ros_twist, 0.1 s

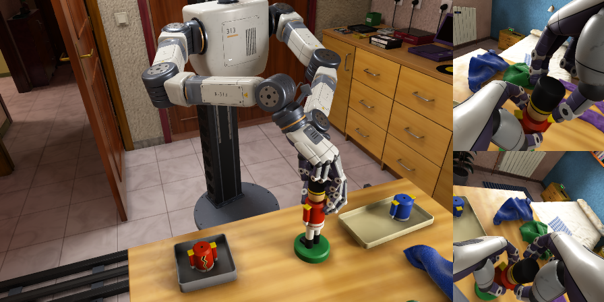R 741 -216 226, -1 -1 -100, 95 32 -1, 46, tips 15 16 124, 24 77 126, 6 77 126, -10 39 65, -21 39 59. L 740 -211 153, 26 -75 -61, -95 -32 0, 41, tips 15 -18 124, 25 -74 125, 7 -74 125, -10 -43 56, -22 -41 51. Base. Camera 1168 -683 697, -74 41 -53, 52 85 -7

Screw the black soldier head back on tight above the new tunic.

right_twist: {linear: {x: 0.003, y: 0.004, z: 0.000}, angular: {x: 0.00, y: 0.02, z: 1.59}}
right_gripper: {position: 0.045}
right_thumb: {thumb_x: 0.000, thumb_y: 0.000, thumb_z: 0.000}
right_index: {index_x: 0.000, index_y: 0.000, index_z: 0.000}
right_middle: {middle_x: 0.000, middle_y: 0.000, middle_z: 0.000}
right_ring: {ring_x: 0.000, ring_y: 0.000, ring_z: 0.000}
right_little: {little_x: 0.000, little_y: 0.000, little_z: 0.000}
left_twist: {linear: {x: 0.000, y: 0.000, z: 0.000}, angular: {x: 0.00, y: 0.00, z: 0.00}}
left_gripper: {position: 0.026}
left_thumb: {thumb_x: 0.000, thumb_y: 0.000, thumb_z: 0.000}
left_index: {index_x: 0.000, index_y: 0.000, index_z: 0.000}
left_middle: {middle_x: 0.000, middle_y: 0.000, middle_z: 0.000}
left_ring: {ring_x: 0.000, ring_y: 0.000, ring_z: 0.000}
left_little: {little_x: 0.000, little_y: 0.000, little_z: 0.000}
cmd_vel: {linear: {x: 0.000, y: 0.000}, angular: {z: 0.00}}
